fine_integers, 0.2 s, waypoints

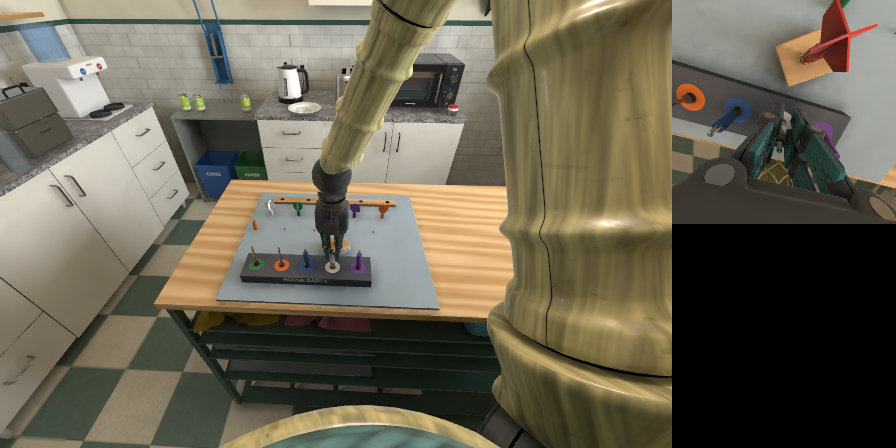R 610 -223 95, -1 0 -100, -42 -91 0, 12. Base. Head -23 41. Camera 128 -33 635, 70 -29 -66, -38 -92 0
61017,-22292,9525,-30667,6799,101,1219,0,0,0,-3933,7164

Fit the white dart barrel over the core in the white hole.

60916,-22279,9410,-30671,6796,124,2536,1,1,1,-3930,7165
